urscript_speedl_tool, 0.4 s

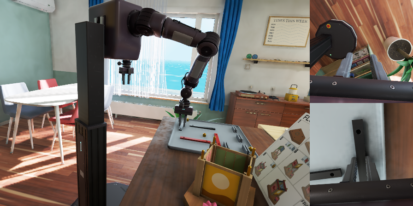R 203 400 1059, 0 100 0, -96 0 28, 18. L -212 205 1377, 0 100 0, 70 0 71, 36. Base. Camera 422, 2 25 97, 100 -7 0

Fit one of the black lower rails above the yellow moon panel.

speedl(in_tool([0.002, -0.004, -0.029, 0.01, -0.01, -0.01]), a=5) # right
rq_move(236) # right
speedl(in_tool([0.000, 0.000, 0.000, 0.00, 0.00, 0.00]), a=5) # left
rq_move(171) # left
set_base([0.000, 0.000, 0.000])
